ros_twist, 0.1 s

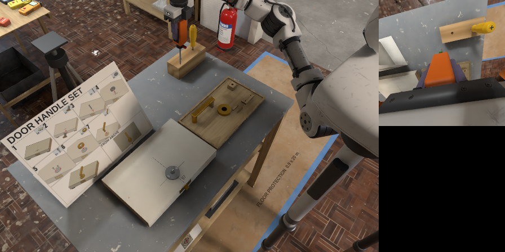R 823 85 263, 0 1 -100, 18 -98 -1, 42. Base. Camera 92 652 926, 45 -38 -81, -64 -77 0

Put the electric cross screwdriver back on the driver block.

twist: {linear: {x: 0.132, y: -0.114, z: -0.005}, angular: {x: -0.02, y: 0.01, z: -0.05}}
gripper: {position: 0.032}
cmd_vel: {linear: {x: 0.000, y: 0.000}, angular: {z: 0.00}}
